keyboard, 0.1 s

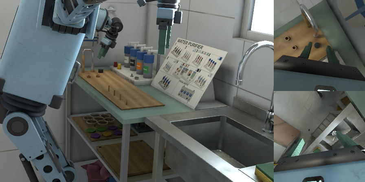R 96 190 1141, -1 100 0, 19 0 98, 110. L -183 431 2156, -39 91 15, 34 -1 94, 48. Base. Camera 543, 2 28 96, 100 -6 0

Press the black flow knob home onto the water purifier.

L> a1 f11
